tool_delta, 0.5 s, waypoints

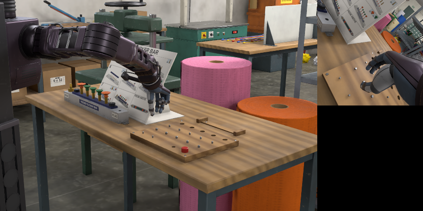R -10 444 1512, -1 100 0, 48 0 88, 30, tips 13 18 105, 20 61 105, 5 60 106, -8 34 55, -17 33 50. Base. Camera 550, 0 27 96, 100 0 0

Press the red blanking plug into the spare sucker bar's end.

R353406524500498506500t501501500i500500500m500500500r500500500l500500500 B500500500
